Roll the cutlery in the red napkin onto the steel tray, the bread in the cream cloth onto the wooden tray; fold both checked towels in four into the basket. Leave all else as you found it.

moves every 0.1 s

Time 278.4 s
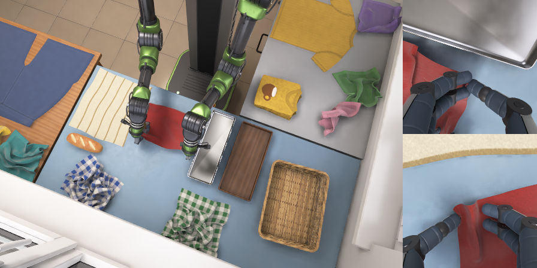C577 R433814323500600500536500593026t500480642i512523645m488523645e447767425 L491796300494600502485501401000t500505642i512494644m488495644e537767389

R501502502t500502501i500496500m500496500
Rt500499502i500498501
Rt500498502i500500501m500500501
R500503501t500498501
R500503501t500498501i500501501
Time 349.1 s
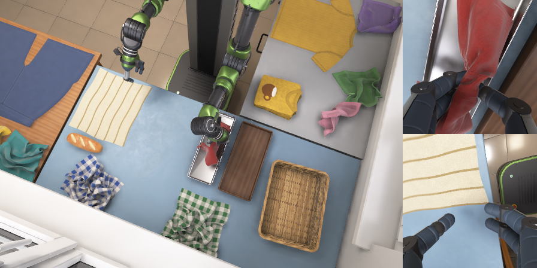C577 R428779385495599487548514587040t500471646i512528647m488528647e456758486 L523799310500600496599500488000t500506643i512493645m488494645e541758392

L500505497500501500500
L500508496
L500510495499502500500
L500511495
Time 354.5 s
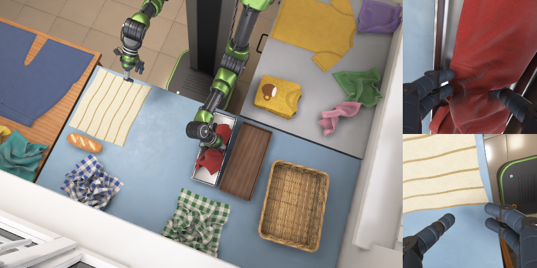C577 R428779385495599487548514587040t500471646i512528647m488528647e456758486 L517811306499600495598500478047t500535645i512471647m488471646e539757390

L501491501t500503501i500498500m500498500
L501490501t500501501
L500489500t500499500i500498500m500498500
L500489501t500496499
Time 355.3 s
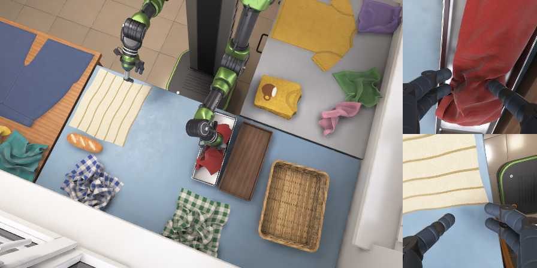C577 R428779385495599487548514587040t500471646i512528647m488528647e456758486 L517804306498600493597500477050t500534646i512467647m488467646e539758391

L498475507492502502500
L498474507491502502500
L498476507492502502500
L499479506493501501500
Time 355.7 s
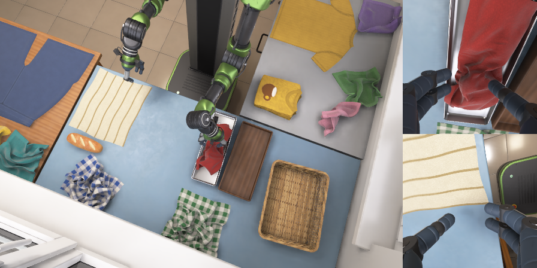C577 R428779385495599487548514587040t500471646i512528647m488528647e456758486 L517797308496599485597500475050t500534646i512467647m488467646e541759396

L499485504495501501500
hold
hold
L500498501
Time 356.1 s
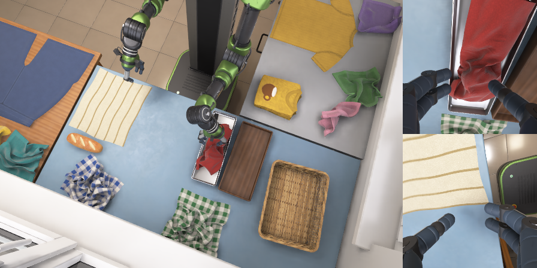C577 R428779385495599487548514587040t500471646i512528647m488528647e456758486 L516793309495598480597500474050t500534646i512467647m488467646e542760398

hold
hold
L500500499
L500501496501500500500t500499500
L500502490502500500500t500494499i500504500m500504500
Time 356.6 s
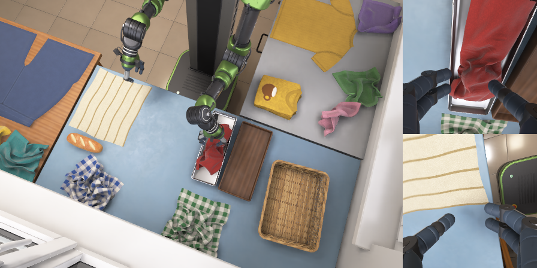C577 R428779385495599487548514587040t500471646i512528647m488528647e456758486 L516793308495598481597500474049t500534646i512467647m488467646e542759397

L501504485503501499500t500496500i500503500m500503500
L501506480504501499500t500496499i500503500m500503500
L500507477505501499500t500490498i500508499m500508499
L500507474505501499500t500499500i500501500m500501500
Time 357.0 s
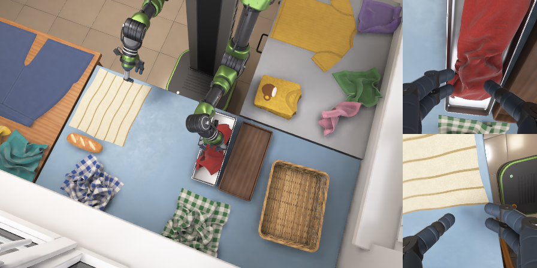C577 R428779385495599487548514587040t500471646i512528647m488528647e456758486 L516795303496599485596500474040t500528645i512471646m488471646e539758392

L500507473505501499500t500494499i500505499m500505499
L501508473505502499500t500499501i500502500m500502500
L501508474505502499500t500498500
L501509475505502499500t500492498i500507499m500507499
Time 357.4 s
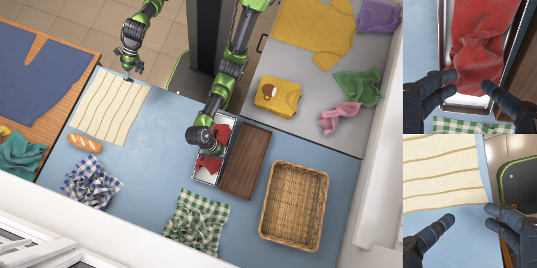C577 R428779385495599487548514587040t500471646i512528647m488528647e456758486 L516798293497600491596501472031t500524645i512475646m488475646e537754382

L500510477504501499500t500498501i500504501m500503501
L499512480504501499500t500499501m500503501
L499514483503502499500t500499500i500502500m500502500
L500516487503502498500t500490497i500508498m500508498
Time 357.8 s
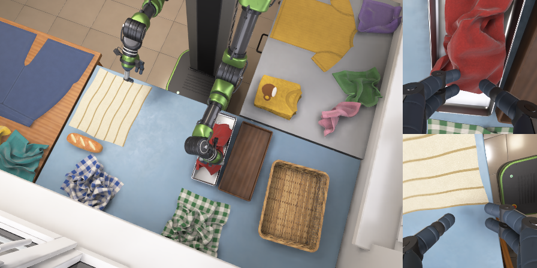C577 R428779385495599487548514587040t500471646i512528647m488528647e456758486 L516802287498600496595501470024t500520645i512479646m488479646e534750375

L500517490503502498500t500501500i500501500m500501500
L500517492
L499515493502502499500t500506502
L499512495
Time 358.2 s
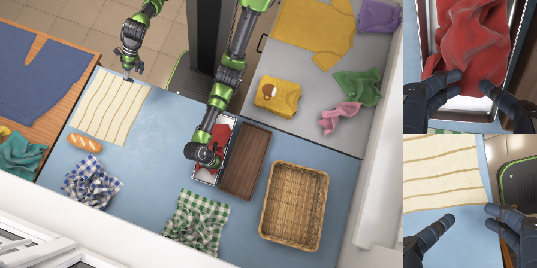C577 R428779385495599487548514587040t500471646i512528647m488528647e456758486 L516807284500600499595500469023t500521645i512481647m488481646e533747370

L500508497501501500500i500499500
L500504498
hold
hold
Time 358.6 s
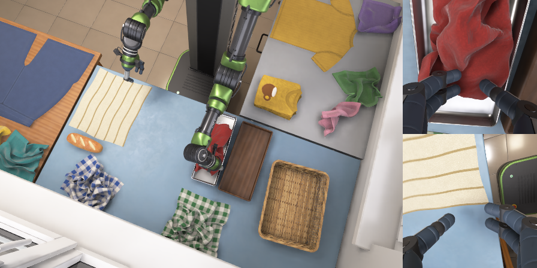C577 R428779385495599487548514587040t500471646i512528647m488528647e456758486 L515809283500600500595500468025t500522645i512480647m488480646e532746369

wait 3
L500501501
L500503501
L501505501
L501505501
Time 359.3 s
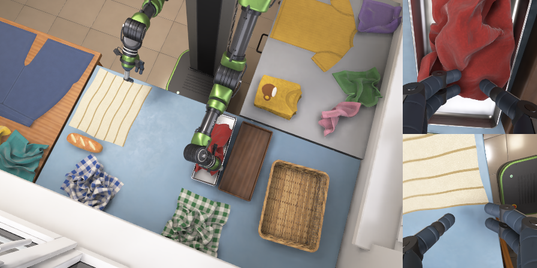C577 R428779385495599487548514587040t500471646i512528647m488528647e456758486 L515810283500600500595500468025t500522645i512480647m488480646e532746368

L501506501
L500506501
L500506501
L500506501
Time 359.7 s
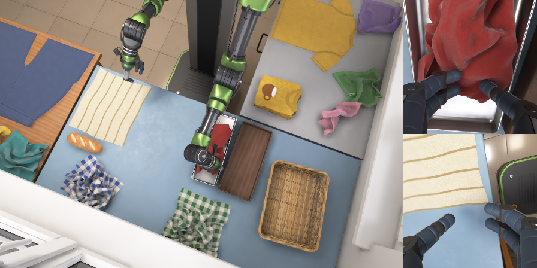C577 R428779385495599487548514587040t500471646i512528647m488528647e456758486 L516812283500600500595500468024t500522645i512480646m488480646e532746368

L500505501
L500499501
Lm500499500
Li500498500
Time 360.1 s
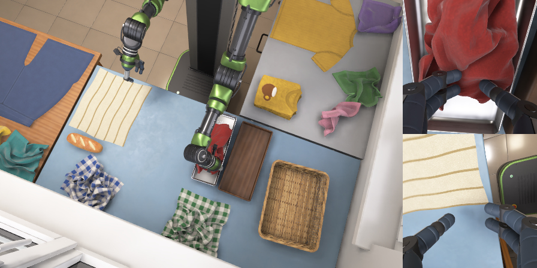C577 R428779385495599487548514587040t500471646i512528647m488528647e456758486 L515813283500600500595500468024t500522645i512480646m488480646e532745368

Li500498501
hold
Lm500499501
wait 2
L500500499
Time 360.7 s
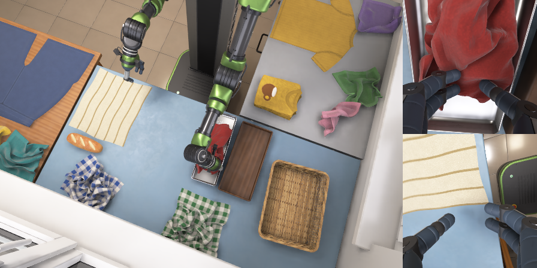C577 R428779385495599487548514587040t500471646i512528647m488528647e456758486 L515812283500600500595500468025t500521645i512479647m488480647e532746368

L499500498
L497500496
L497500495
L496500494m500500499
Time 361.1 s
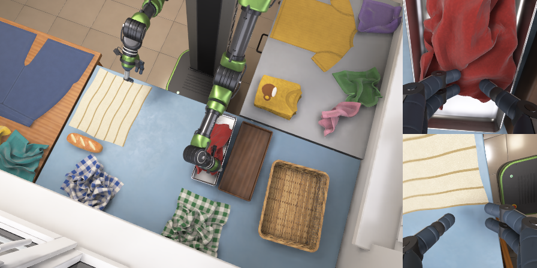C577 R428779385495599487548514587040t500471646i512528647m488528647e456758486 L515813282500600500595500468025t500521645i512479647m488480647e531744367

L496500494
L496500494
L497500494
L497500494
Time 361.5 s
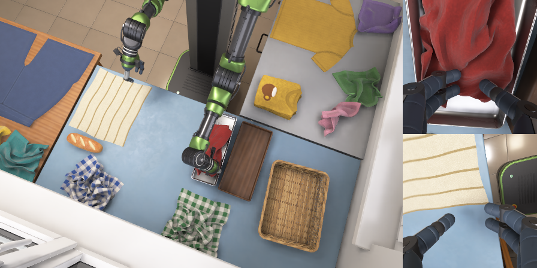C577 R428779385495599487548514587040t500471646i512528647m488528647e456758486 L513813280500600500595500468025t500522645i512479647m488480646e530742364

L497500494
L497500494
L497500494
L496500494
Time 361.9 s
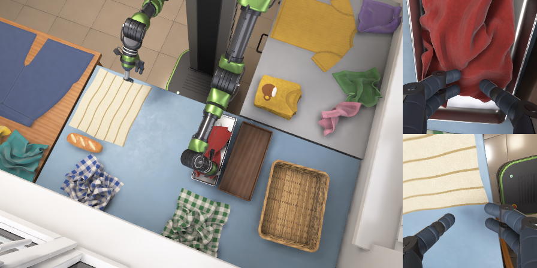C577 R428779385495599487548514587040t500471646i512528647m488528647e456758486 L512813278500600500595500468025t500522645i512479647m488480646e529740362

L497500495
L497500496m500500501
Lt500500501
hold
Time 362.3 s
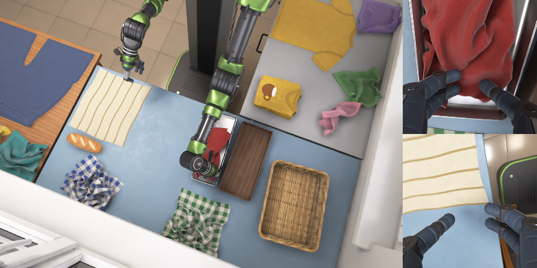C577 R428779385495599487548514587040t500471646i512528647m488528647e456758486 L511813276500600500595500468025t500522646i512480647m488480647e528738360

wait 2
L501498501
L501496501
L501491501t500501500
L501485501i500500499
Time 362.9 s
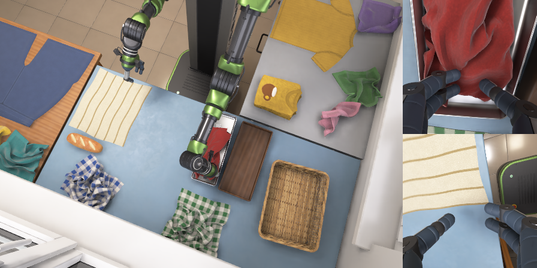C577 R428779385495599487548514587040t500471646i512528647m488528647e456758486 L511812276500600500595500468025t500522646i512479647m488480647e528738360

L500479501t500500499
L500475502i500501500
L499474503500502500500
L497474506500504500500
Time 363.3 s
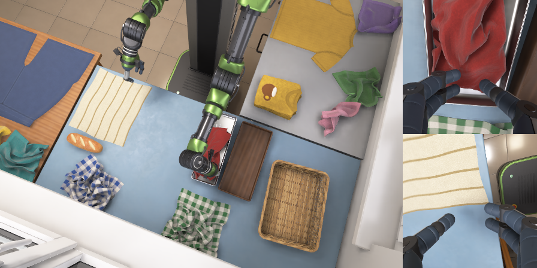C577 R428779385495599487548514587040t500471646i512528647m488528647e456758486 L511805276500600500595500468025t500522645i512479647m488480647e529740362

L494475511499508500500
L490477516498512500500
L486478522498516500500
L484479526497519500500
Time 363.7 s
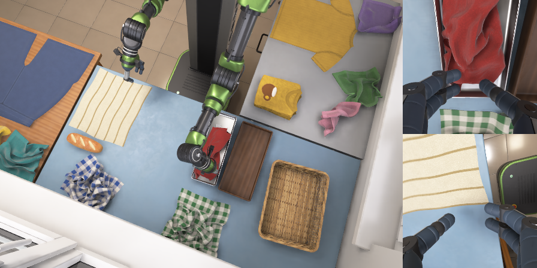C577 R428779385495599487548514587040t500471646i512528647m488528647e456758486 L509798279499600499591500460025t500522645i512480647m488480647e529744367

L483479528497521500500
L483479529497522500500
L482480529497522500500
L481482529497522500500
